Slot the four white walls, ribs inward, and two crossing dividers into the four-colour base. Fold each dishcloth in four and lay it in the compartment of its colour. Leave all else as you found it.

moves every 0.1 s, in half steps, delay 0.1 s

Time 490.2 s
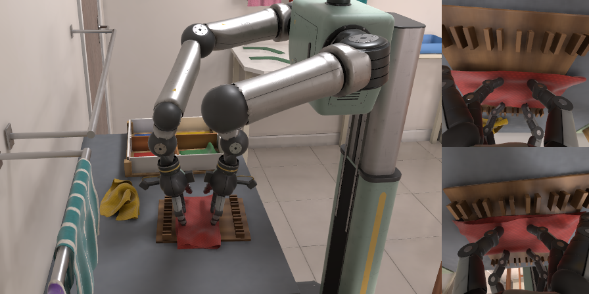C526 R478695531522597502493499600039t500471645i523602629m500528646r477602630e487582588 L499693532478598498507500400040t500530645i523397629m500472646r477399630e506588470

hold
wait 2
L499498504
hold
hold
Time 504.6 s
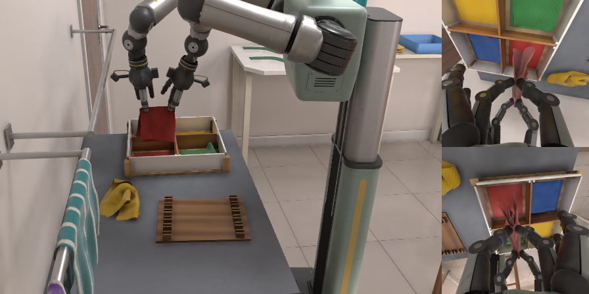C526 R441647622509598516484486598001t500487645i523578645m500506647r477578645e485543656 L460647625463592507517514402001t500511646i523412640m500492647r477412640e487551554

hold
hold
hold
hold
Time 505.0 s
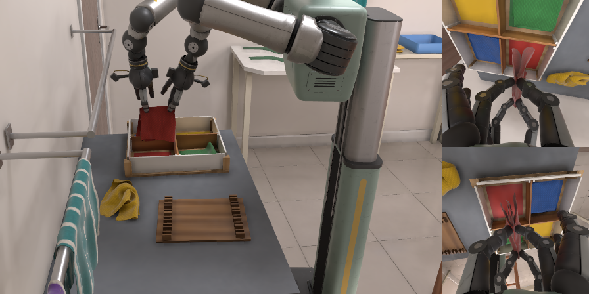C526 R441647622509598516484486598001t500487645i523578645m500506647r477578645e485543656 L460647625463592507517514402001t500511646i523412640m500492647r477412640e487551554

hold
hold
hold
hold
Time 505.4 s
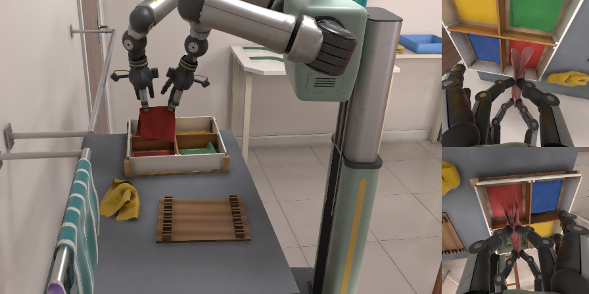C526 R441647622509598516484486598001t500487645i523578645m500506647r477578645e485543656 L460647625463592507517514402001t500511646i523412640m500492647r477412640e487551554

hold
hold
hold
hold
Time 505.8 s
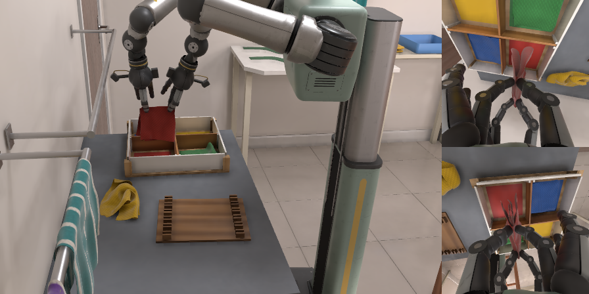C526 R441648622509598516484486598001t500487645i523578645m500506647r477578645e485543656 L460647625463592507517514402001t500511646i523412640m500492647r477412640e487551554

hold
hold
hold
hold
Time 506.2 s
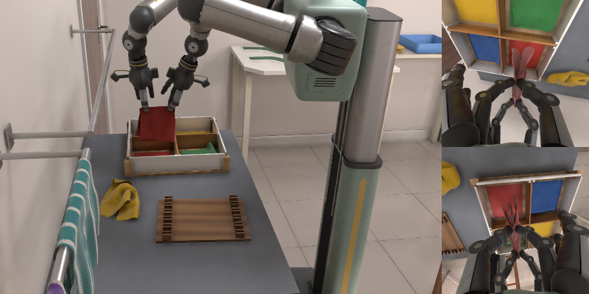C526 R441647622509598516484486598001t500487645i523578645m500506647r477578645e485543656 L460647625463592507517514402001t500511646i523412640m500492647r477412640e487551554

hold
hold
hold
hold
hold
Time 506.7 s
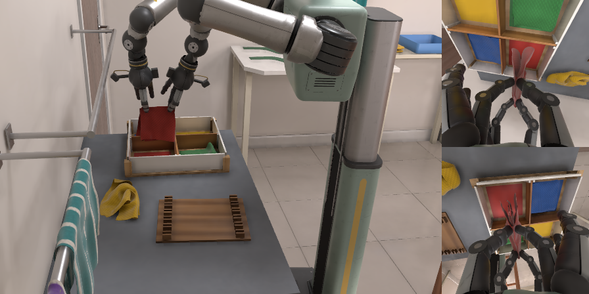C526 R441648622509598516484486598001t500487645i523578645m500506647r477578645e485543656 L460647625463592507517514402001t500511646i523412640m500492647r477412640e487551554

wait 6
R502498500 L502498500
R501498504 L501498504
R500500508502500501500 L500500508502500501500
R497500515504500501500 L497500513504500501500
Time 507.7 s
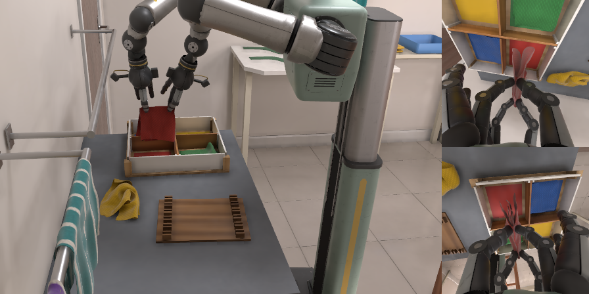C526 R441648622509598516484486598001t500487645i523578645m500506647r477578645e485543656 L460647625462592507517514402001t500511646i523412640m500492647r477412640e487551554

R496500519506500501500 L494500518506500501500
R495502522507500503500 L493500524507500503500
R494502528509500502500 L492502529507500504500
R493502530509500502500 L492502529509500504500
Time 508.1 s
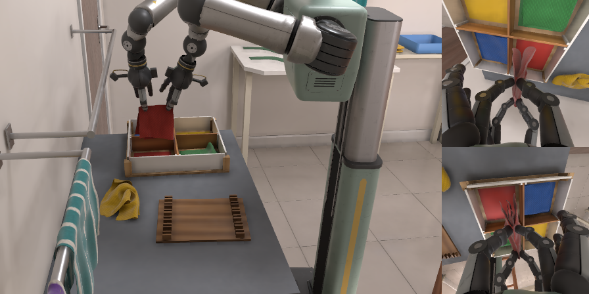C526 R439648626508598519484482597001t500487645i523578645m500506647r477578645e485544656 L459647630462592510517518403001t500511646i523412640m500492647r477412640e487553555

R492502529509500502500 L492502529509498502500
R493502530509500502500 L490502529509498502500
R493502530509500502500 L490502529509500502500
R493502530509500502500 L492502529509500504500
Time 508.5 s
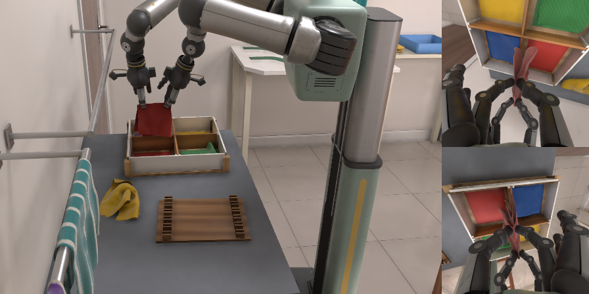C526 R437649633507596526484476596001t500487645i523578645m500506647r477578645e485544655 L456648637460590516517524405001t500510646i523412640m500492647r477412640e488555558

R492502529509498502500 L492502529509500504500
R492502529509498502500 L492500527509500502500
R492502529509500502500 L492500529509500502500e503506514
R492506529509500502500 L490504529509500504500
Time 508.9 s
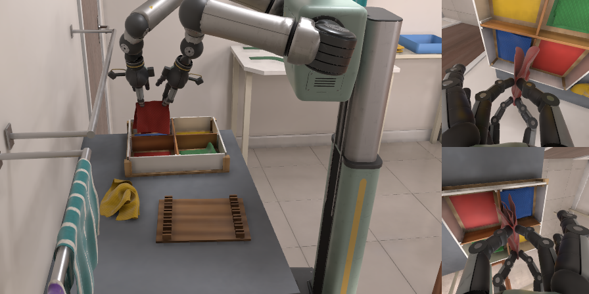C526 R434650640505595532483470594001t500487645i523578645m500506647r477578645e484545655 L453649644458588521517530406001t500510646i523412640m500492647r477412640e488558560

R494510528509500502500 L492508527509500504500
R495516524509500502500 L493514524509500502500
R496520517509500502500 L494520518509500502500
R498526509507500503500 L498526509507500503500
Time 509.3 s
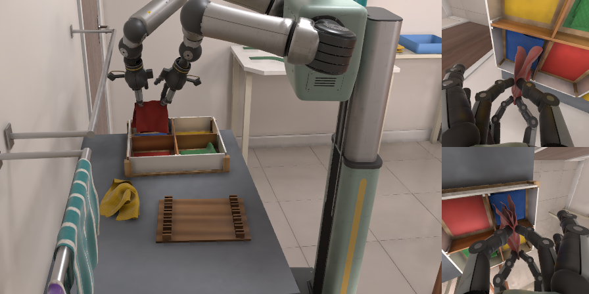C526 R432653648504592538484463591001t500487645i523578645m500506647r477578645e484547654 L451652651456586527516537409001t500510646i523412640m500492647r477412640e488561563

R499530502505500503500 L500530502507500503500
R501530498504500501500 L501530498
R504530493504500501500 L504530493504500501500
R506528484 L506526484
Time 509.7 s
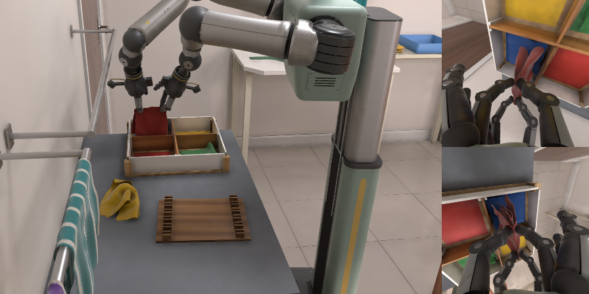C526 R431660648503591542484459590001t500487645i523578645m500506647r477578645e482552651 L450659652455584530516541410001t500510646i523412640m500492647r477412640e488566563

R507520478 L507522476
R507512470 L507514470e493500479
R506506466 L506506466
R508504465 L506502464
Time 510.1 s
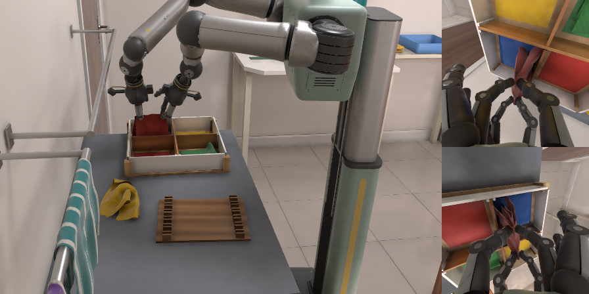C526 R432664643503591542484459590001t500487645i523578645m500506647r477578645e481556648 L451663646455584531516542410001t500510646i523412640m500492647r477412640e486568559

R508504465 L506504464500500498500
R508504465498500500500 L508506465498500499500
R508506465 L509508467
R507510468498500499500 L507510468
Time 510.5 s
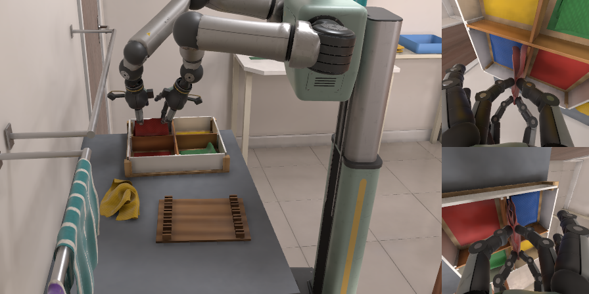C526 R433666636503591541485459590001t500487645i523578645m500506647r477578645e481557643 L452665639455584530516541410001t500510646i523412640m500492647r477412640e484568553

R507512470 L507512468498500500500
R507514470 L507514468e496498484
R508514471498500500500 L505514470498500499500e496502484
R508516473 L506516472e494508485
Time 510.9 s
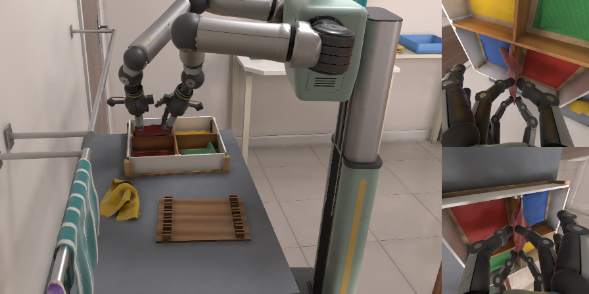C526 R434669629504591541484460590001t500487645i523578645m500506647r477578645e481561638 L453668632455584529516540410001t500510646i523412640m500492647r477412640e483568548

R506520474498500500500 L506520474498500499500
R506522474498500500500 L506522474
R507520476498500500500 L507522476498500500500
R507522476496500499500 L507522476
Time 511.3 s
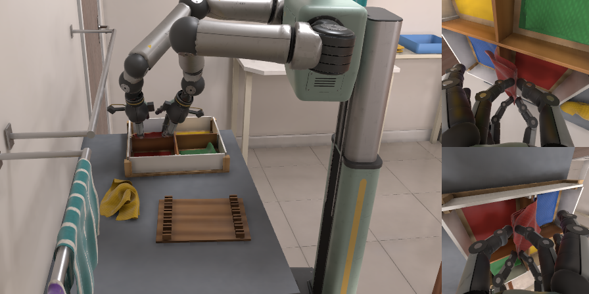C526 R435673624504592539484462591001t500487645i523578645m500506647r477578645e482565634 L454672627456585528516538409001t500510646i523412640m500492647r477412640e483569544

R505522478 L507522476496500501500
R505522476498498500500 L507522476496500499500
R507520476496498501500 L506520474496500499500
R506516474494500501500e500530492 L506516472496500499500
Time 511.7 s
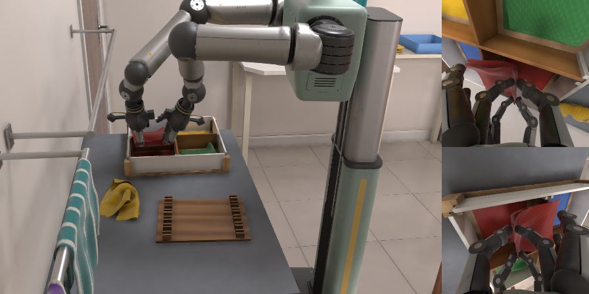C526 R436678619504593537483464592001t500487645i523578645m500506647r477578645e482569630 L455677622456586526516536408001t500510646i523412640m500492647r477412640e482572542

R508514471494500499500e502532489 L506514472496500499500
R509512475e504524483 L505512476496500499500
R508508480496500499500 L506508480496500499500
R505502485 L503500485
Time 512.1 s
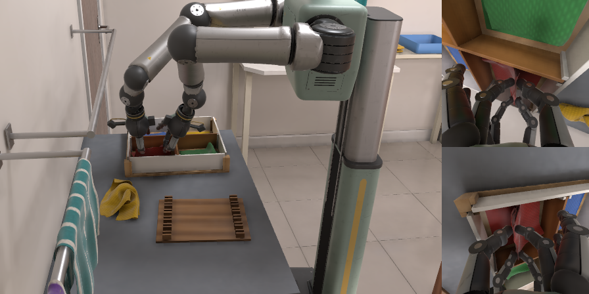C526 R437682613504594534483467593001t500487645i523578645m500506647r477578645e483574628 L456681616457587523516533407001t500510646i523412640m500492647r477412640e482573539

R502500491 L504502489498500500500
L504502493
R504498499 L503500497498500500500e499496506
hold
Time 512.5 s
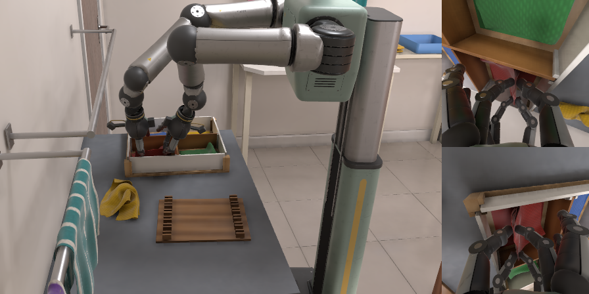C526 R437683610505594533483469593001t500487645i523578645m500506647r477578645e483575627 L456682613457587522516532407001t500510646i523412640m500492647r477412640e482573538

hold
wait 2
R503498503 L500498502
R503498505 L501498504
hold
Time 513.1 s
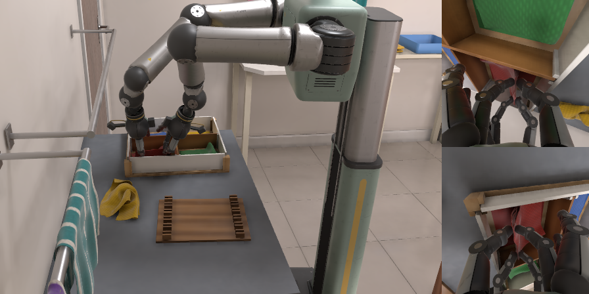C526 R437683610505594533483469593001t500487645i523578645m500506647r477578645e483575628 L456682614457587521516531406001t500510646i523412640m500492647r477412640e482573539

hold
hold
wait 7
R504494499 L501494498i500499500
R503492497t500506497i500506497m500492495r500506497 L503490495t500498498i500496498m500503498r500497498
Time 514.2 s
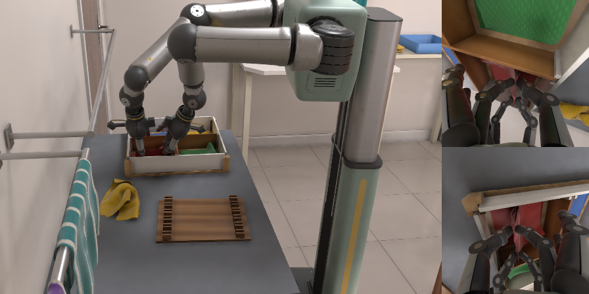C526 R437683611505594533483469593001t500487645i523578645m500506647r477578645e483575628 L456682614457588521516531406001t500510646i523412640m500492647r477412640e482573539

R503490497t500497499i500514492m500504498r500514492 L503488495t500506499i500490494m500495499r500491493
R505488495t500491500i500519489m500513500r500522486 L503490495t500511500i500488491m500488500r500487491
R505488495t500490500i500515490m500515500r500517489 L503490495t500512500i500490492m500487501r500489492
R503490495i500511492m500512501r500512491 L503490495i500494494m500491501r500493494
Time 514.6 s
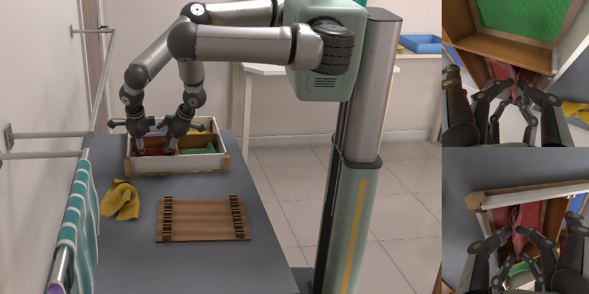C526 R438681610505594533483469593007t500485644i523590639m500510645r477590638e483573628 L456680613457587521516531406009t500514645i523404635m500488646r477404635e482571538

R503490497t500496500i500508494r500506495 L501490498i500497497
R503490497m500502500 L501490498t500502500
R503490497 L503490495r500496497
R505488495 L503490495r500496496
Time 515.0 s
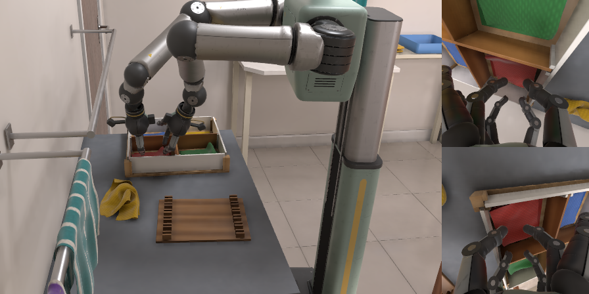C526 R438679609505594533483469593026t500477645i523601630m500521646r477602630e483572627 L456678612457587521516531406026t500522645i523398630m500479647r477400632e482570537

R505488497498500500500 L503488495
R503488497 L503488497498500499500r500499499
R504484499496500499500 L505484497496500499500
R503480497496500499500 L505480497496500499500
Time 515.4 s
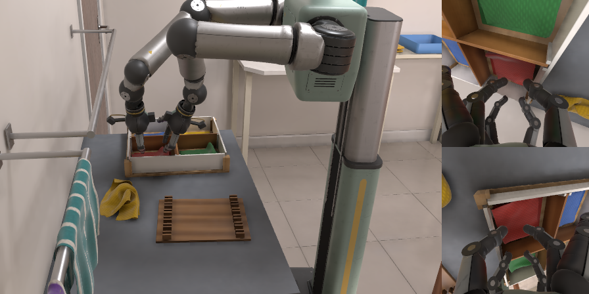C526 R438677608504595532483469594026t500477645i523603629m500521646r477603629e483570628 L457676611457588521516531406026t500523645i523398629m500479647r477398629e482568536

R503474497494500499500 L507474494495500497500
R506470492492500500500 L507472494493500497500e503476503
R504468493492500500500 L508470492491500498500e504472507
R506470492492500500500 L511470493491500496500e504474507
